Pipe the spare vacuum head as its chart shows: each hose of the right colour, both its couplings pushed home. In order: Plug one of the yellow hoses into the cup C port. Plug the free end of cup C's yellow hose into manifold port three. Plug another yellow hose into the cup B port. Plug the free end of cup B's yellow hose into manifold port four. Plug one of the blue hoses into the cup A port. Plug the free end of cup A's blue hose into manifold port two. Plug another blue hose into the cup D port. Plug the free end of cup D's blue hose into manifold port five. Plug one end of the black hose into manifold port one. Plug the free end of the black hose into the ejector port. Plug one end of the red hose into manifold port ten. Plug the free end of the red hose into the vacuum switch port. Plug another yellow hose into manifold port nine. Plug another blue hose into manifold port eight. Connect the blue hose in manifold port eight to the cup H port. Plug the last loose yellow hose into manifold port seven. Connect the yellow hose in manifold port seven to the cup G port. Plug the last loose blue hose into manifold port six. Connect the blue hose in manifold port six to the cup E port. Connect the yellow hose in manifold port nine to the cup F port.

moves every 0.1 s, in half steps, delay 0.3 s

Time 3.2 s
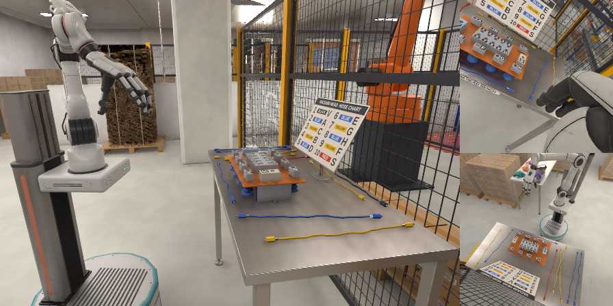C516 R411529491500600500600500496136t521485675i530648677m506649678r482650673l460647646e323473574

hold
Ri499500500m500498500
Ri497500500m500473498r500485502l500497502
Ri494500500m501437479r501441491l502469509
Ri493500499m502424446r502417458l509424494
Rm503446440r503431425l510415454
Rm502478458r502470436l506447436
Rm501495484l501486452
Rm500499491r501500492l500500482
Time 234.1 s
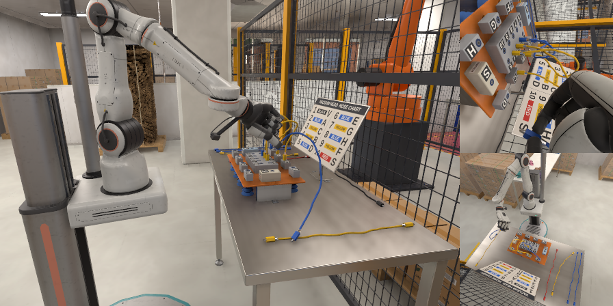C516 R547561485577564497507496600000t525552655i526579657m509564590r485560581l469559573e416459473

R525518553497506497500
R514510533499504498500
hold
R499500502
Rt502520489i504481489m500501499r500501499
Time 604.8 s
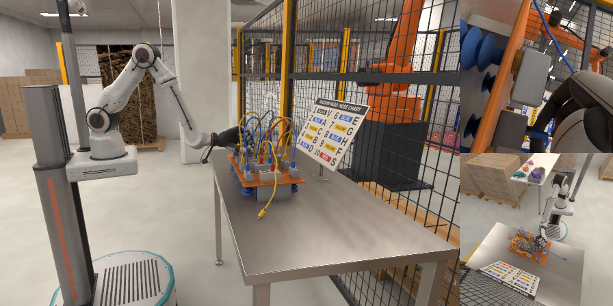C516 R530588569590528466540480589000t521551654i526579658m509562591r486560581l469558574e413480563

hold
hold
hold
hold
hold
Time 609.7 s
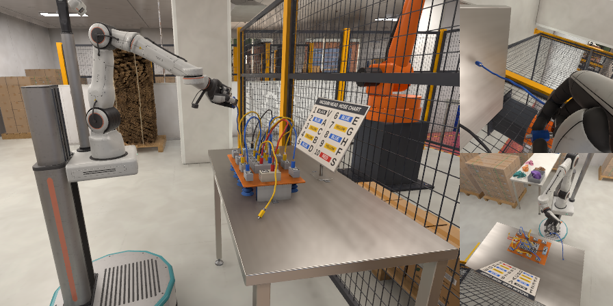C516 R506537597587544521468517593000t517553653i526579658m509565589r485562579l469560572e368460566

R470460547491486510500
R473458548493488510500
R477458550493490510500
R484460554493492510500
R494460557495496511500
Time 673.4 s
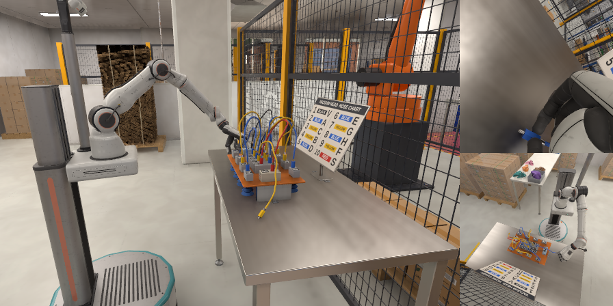C516 R509619638497593463600501494000t524550655i526578657m509562593r486559583l470558575e412494609

R497458497490480497500t502513494i502488493
R496438493483466495500
R493418481474454495500t502514493i503487492r500500499
R489406466469446493500
R488400449465444492500t502515493i503485492m500500499l500500499
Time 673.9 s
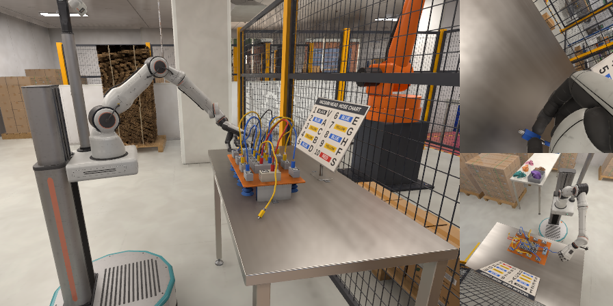C516 R509612638501591460600499502000t524550655i526578657m509562595r486559585l470557577e409490608

R488398434462444493500
R488402426460448493500t502516492i503484491r500501499
R487404421459450490500
R485408414460452488500t501517491i499484489m500500499r500501499l501501499
R483416408460456488500t503519490i492487491r500500499
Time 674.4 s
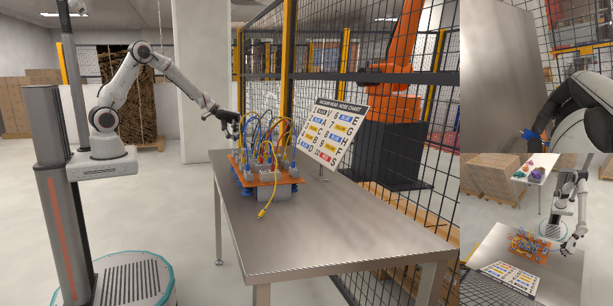C516 R509584625536573442584502555000t525550655i527578658m509562594r486559584l469557576e390470591

R483432408466464488500
R483456414478474489500t506519490i501483489m500501499r500500499l500500499
R484482425490486491500
R485508435506498493500t505520489i503482488m500501498r500501498
R487524444516506494500t505520489i502481488
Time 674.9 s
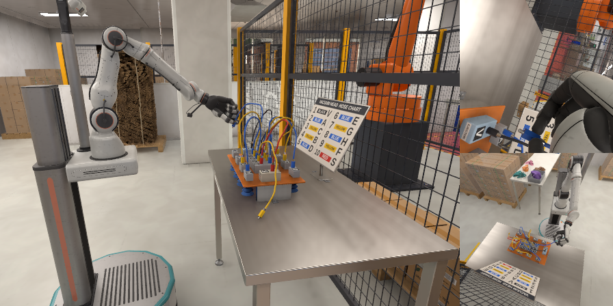C516 R507560602569545443555518581000t523551655i526578657m509562593r486560583l470558575e369460574

R489532451522510496500
R490532462521508498500t506522488i503480487m500500499l500501499
R491526472515506498500
R495516482511504499500
R498506493t505524487i504479486m500500499r499501499l501500499
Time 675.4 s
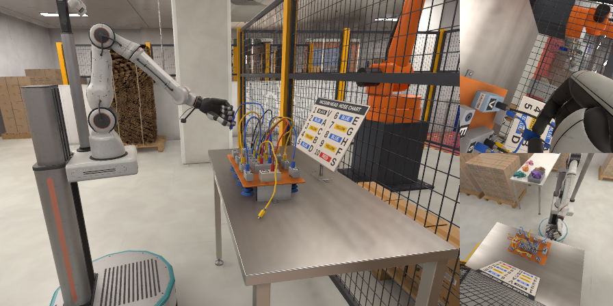C516 R503564587571548448556506583000t524550655i526578657m509564591r486560581l469558574e366460571

hold
R499498498
hold
hold
R499498498499496496500
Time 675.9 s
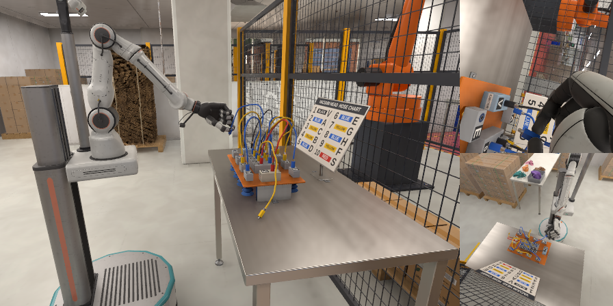C516 R502568584570550450558500582000t524551655i526578657m509564590r485561580l469559573e367460571

R499500498498490493500
R499502498498482491500
R501502496497474489500
R504504495494466484500
R504508495494460479500
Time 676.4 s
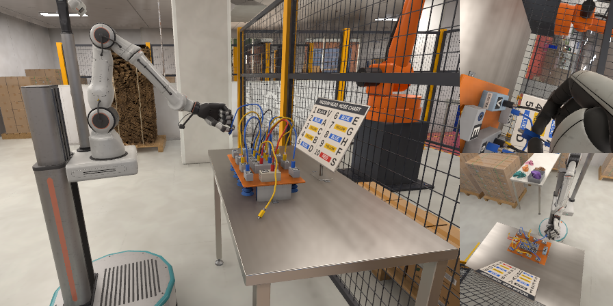C516 R503568585576547455551499586000t524551655i526578657m509564590r485561580l469559573e367460570

R504510495495452476500t506524486m500500499r500500499
R506514495493446475500
R507516496494452477500
R507518496495462482500
R507522498498476487500
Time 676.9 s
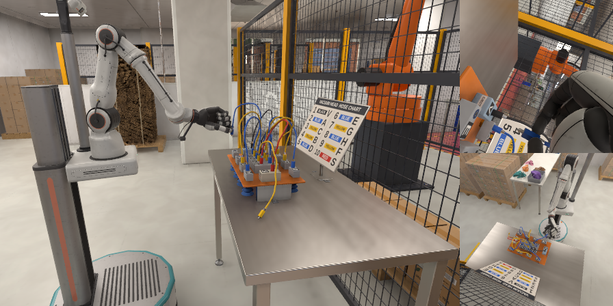C516 R505568586595528488513498599000t524551655i526578657m509564589r486561580l469559573e380463565

R506524500498488493500
R503516503
hold
R498498499
hold
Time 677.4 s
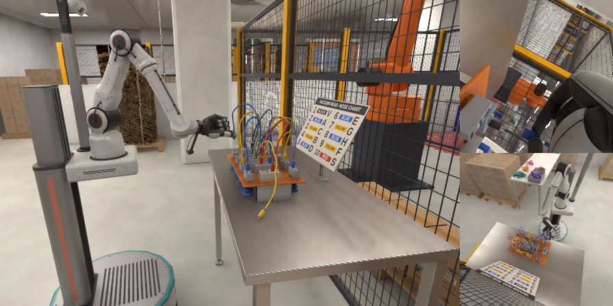C516 R507573587598518507493500600000t524551655i526578657m509564589r486561580l469559572e393468560

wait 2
R498500501
hold
R499498502
R499498502500498500500
hold
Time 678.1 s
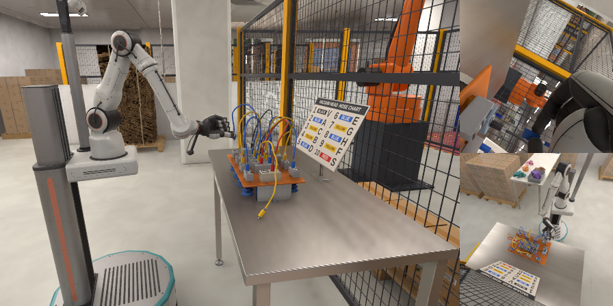C516 R507573587598518507493500600000t524551655i526578657m509564589r486561580l469559572e394468560

hold
hold
R499520498
R497540497
R499544498
R498534499
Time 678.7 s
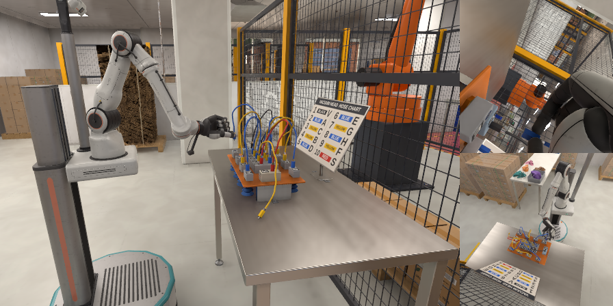C516 R507574587598518508492500600000t524551655i526578657m509564589r486561580l469559572e396469559

R498528499
R498520499t507524486
R498512499
R498508499
R498506499
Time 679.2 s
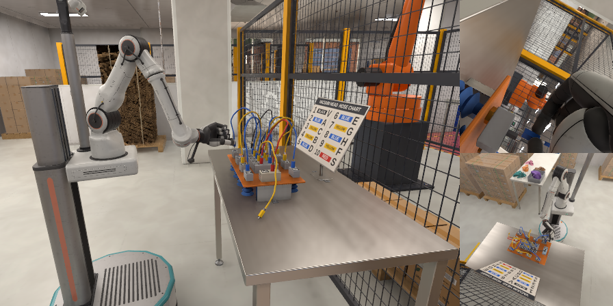C516 R507584587598518508492500600000t524551655i526578657m509564589r486561580l469559572e404474558

R496504499
R492504498
R490504497
R494506498
R496508499
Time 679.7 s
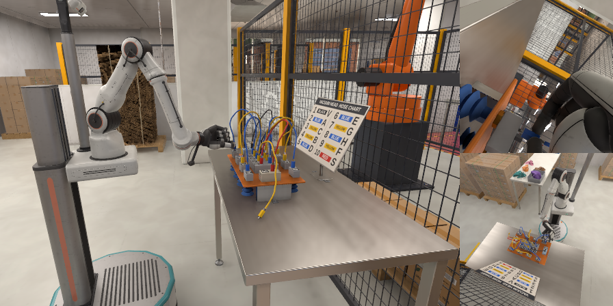C516 R507586587598518507492500600000t525551655i526578657m509564589r486561580l469559572e405475557

R496510499
R496510499
hold
hold
R495510496
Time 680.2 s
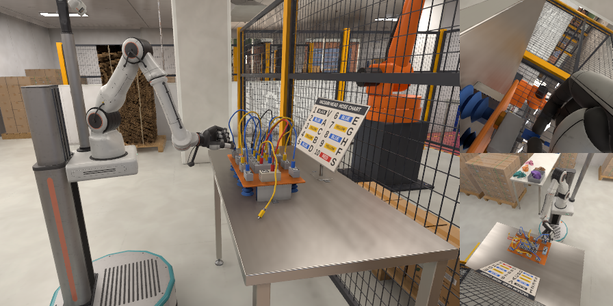C516 R506587587598517508492500600000t525551655i526578657m509564589r486561580l469559572e406476557

R495514494
R499518496
R501522498
R499524498t504523487i505477485
R495524494
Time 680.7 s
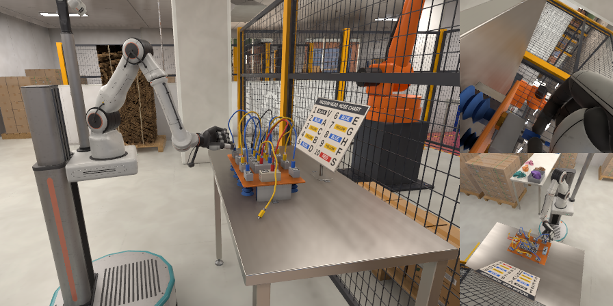C516 R506587587598517508492500600000t524551655i526578657m509564589r486561580l469559572e407476557

hold
R497516497
hold
hold
R497502497
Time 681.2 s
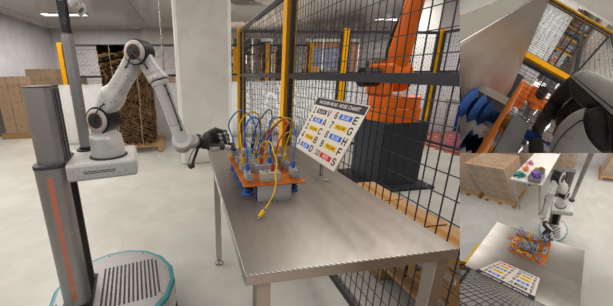C516 R506589587598517508492500600000t522551655i526578658m509564589r486561580l469559572e408477557

R497492497
R497492497
hold
R495494496501500498500
hold
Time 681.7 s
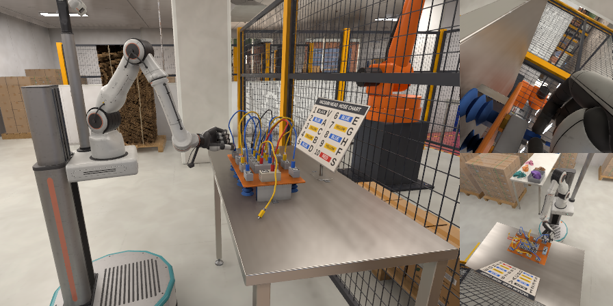C516 R506588587598519507492500600000t524551655i526578658m509564589r486561580l469559572e406476557

hold
R499498498
R502502499
R502506499
R504510501
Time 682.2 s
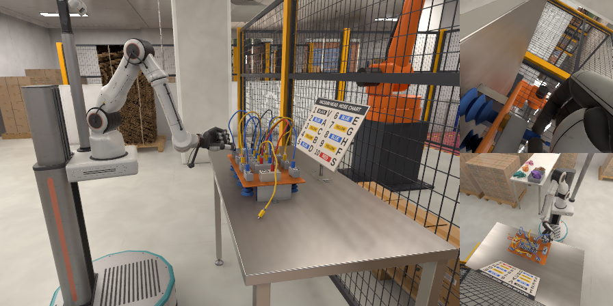C516 R506588587598518508492500600000t524551655i526578658m509564589r486561580l469559572e407477557

R504512499
R504514495
R501516496
R499516498
R497516497
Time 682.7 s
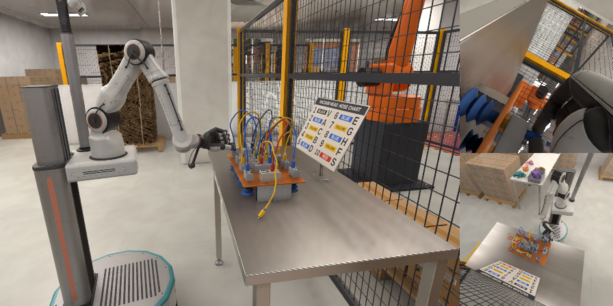C516 R507589587598518508492500600000t523551655i526578657m509564589r486561580l469559572e408477557

hold
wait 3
R497504497
R495492496
R496492499
R496494499
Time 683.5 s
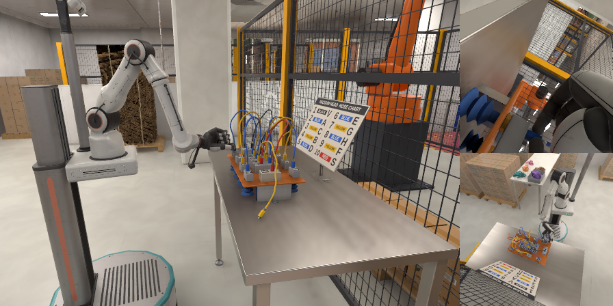C516 R507589587598518508492500600000t523551655i526578658m509564589r486561580l469559572e408477557

hold
hold
hold
R495498494
R492502491
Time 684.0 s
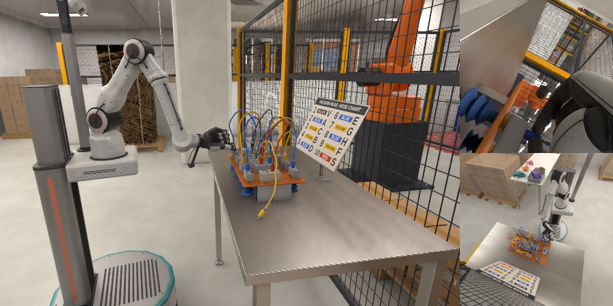C516 R507588587598518507492500600000t524551655i526578657m509564589r486561580l469559572e407477557

R490506493
R490510493
R490514491
R493516490
R493516494
R495518496
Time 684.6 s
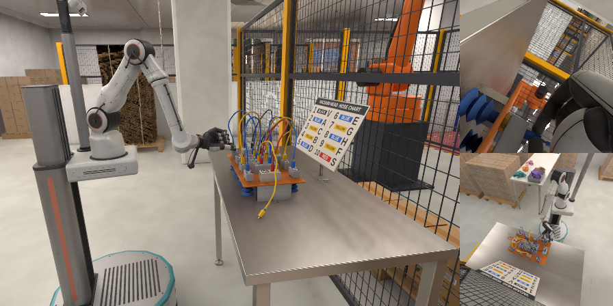C516 R506589587598517508492500600000t523552655i526578658m509564589r486561580l469559572e408477556

R497518497
hold
hold
R495516494
hold
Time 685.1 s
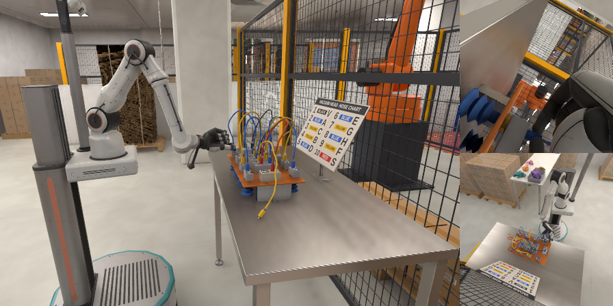C516 R506589587598517508492500600000t522552655i526579658m509564589r486561580l469559572e408478556

hold
R495510494
R495504496
R495498496
R495492496
R495492496
hold
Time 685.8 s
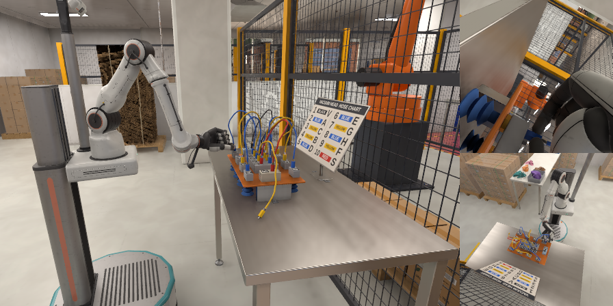C516 R506589587598518508492500600000t522552655i526578658m509564589r486561580l469559572e407477557

hold
R493502494
R490508491
R492512491
R494514492
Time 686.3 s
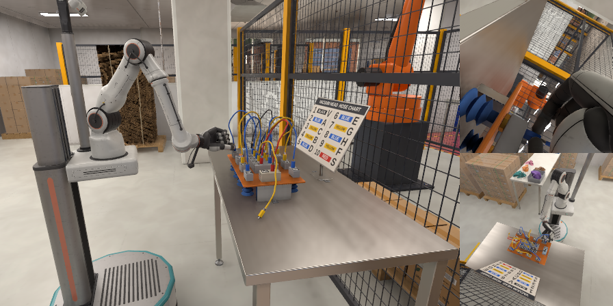C516 R506588587598518508492500600000t523552655i526578658m509564589r486561580l469559572e407477556

R492514491
hold
hold
hold
hold
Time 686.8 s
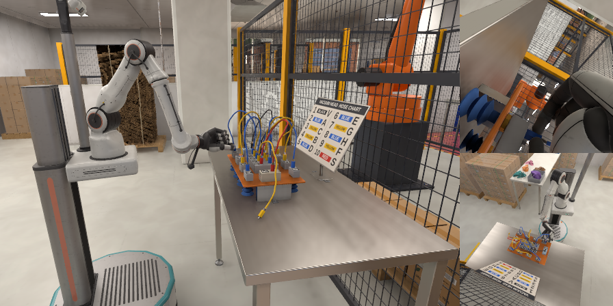C516 R506589586598517508492500600000t522552655i526579658m509564589r486561580l469559572e408477556

R495504496t503512494i503487493
R496498499t500499500i500499500
R496498499i500501500
R497498497t500498500i499502500
Rt500498500i500502500
R496498499t500497500i500502500
R486496498t501493499i499510498m500499506r500497504l500500503
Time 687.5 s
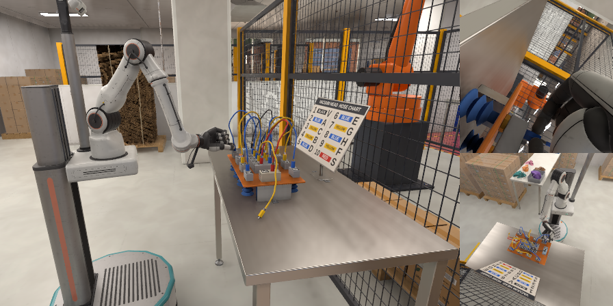C516 R506589586598518507492500600000t522551655i526580659m509564589r486561580l469559572e407477556

R473494499t501489500i498513498m500499508r500496505l500498504
R465490498t501492500i498510499m500499508r500498508l501497508
R463486498m499500509r500499505l501498507
R468480497500496506500t501500500i500500499m499500508r500500503
R470478495501492517500m500500506r500500503l501500502
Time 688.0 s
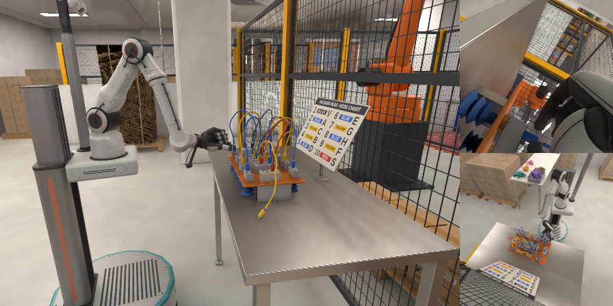C516 R502588586598518507492500600015t523541655i524592657m509562596r486558584l469557576e404475556

R463472491500488529500r500500503l501500502
R453468489498486537500r500500503l501500502
R450466485493488540500r500500503l500500502
R451470488491492539500
R463478491491494531500r500500502
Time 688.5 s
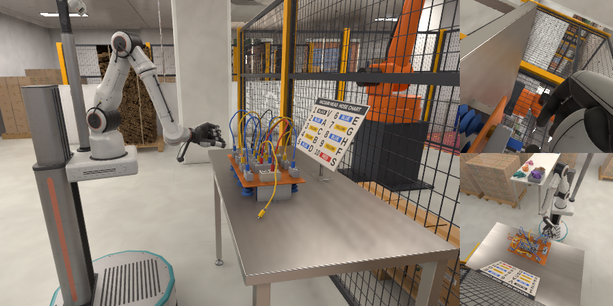C516 R492583585593533514485498599017t524540655i524594656m509562605r486557591l470556583e388466557

R477486493494496521500
R489492495497500512500
hold
hold
hold
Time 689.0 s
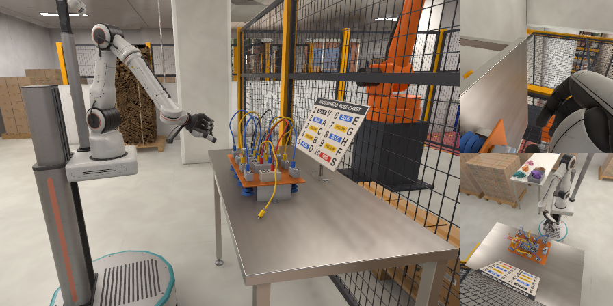C516 R481578583580557517479500598017t524540655i524594656m509562605r486557594l469556585e374461562

hold
hold
B500496500
B500490500
B500482500
B500474500
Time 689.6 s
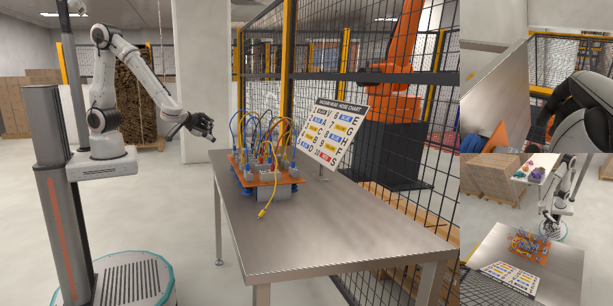C516 R481578582580558517480500598017t524540655i524594656m509562605r486557594l469556585e374461561

B501467500
B501462500
B500456500
B500450500
B501444500
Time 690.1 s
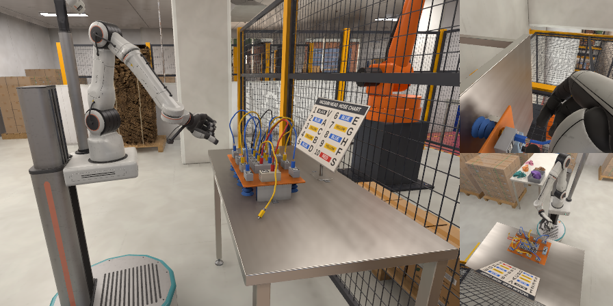C516 R487578568580557517480500598017t524540655i524594656m509562605r486557594l469556585e379461547

B501440500
B501436500
B501434500
B501431500
B500429500
